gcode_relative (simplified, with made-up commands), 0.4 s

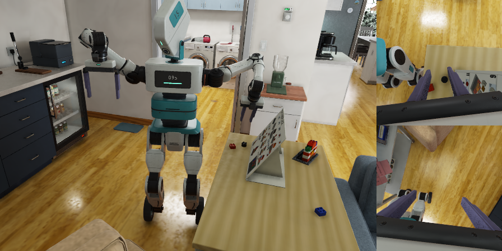R 406 -303 394, 0 0 -100, 0 -100 0, 128. L 75 445 170, -38 -7 -92, -2 100 -7, 47. Base. Camera 1628 164 812, -91 -4 -41, -6 100 3

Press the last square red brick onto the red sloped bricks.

T2 G91 G1 X48.6 Y-57.1 Z-52.9 A2.3 B4.7 C6.2 S46.6
